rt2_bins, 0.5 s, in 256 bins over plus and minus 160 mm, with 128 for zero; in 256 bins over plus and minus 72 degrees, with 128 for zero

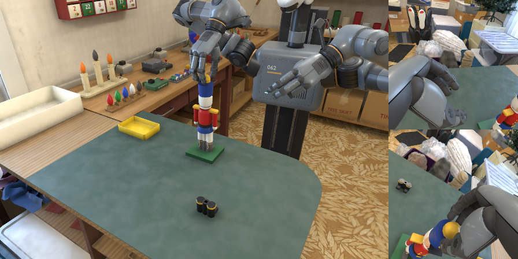R 482 -203 295, -1 2 -100, 95 -31 -1, 34, tips 17 22 123, 26 72 125, 6 72 124, -13 40 67. L 506 20 303, -7 -70 -71, -99 10 -1, 36, tips 17 -21 124, 26 -73 125, 6 -73 125, -13 -40 67. Camera 1259 127 604, -77 -38 -51, -43 90 -1

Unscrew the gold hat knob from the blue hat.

0 129 126 128 127 128 22 186 128 131 128 128 124 128 128 125 128 128 128 128 128 128 128 128 128 128 160 128 128 128 128 128 128 128 128 128 128 128 128
